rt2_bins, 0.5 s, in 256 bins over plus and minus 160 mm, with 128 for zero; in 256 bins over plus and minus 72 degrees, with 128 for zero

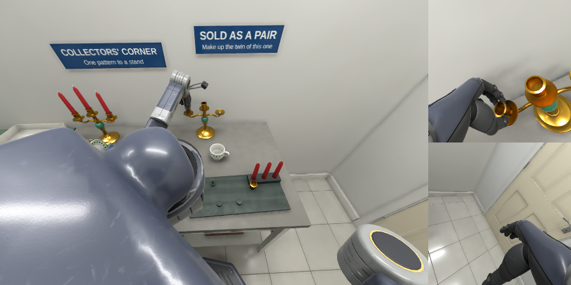R 398 -339 192, 0 0 -100, 100 0 0, 96, tips 15 -12 123, 21 106 124, 4 106 125, -13 107 122, -28 104 102. L 370 737 182, 0 1 -100, -40 -92 0, 21, tips 15 -28 124, 24 -64 126, 6 -64 125, -10 -40 64, -21 -39 58. Base. Head 55 46. Camera 79 67 663, 40 57 -72, 82 -57 0

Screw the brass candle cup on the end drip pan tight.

0 128 128 128 128 128 128 0 128 128 128 128 128 128 128 128 128 128 128 128 128 128 128 128 128 128 127 128 88 242 128 123 126 128 131 127 128 131 126 128 128 125 128 127 126 128 128 128 128 128
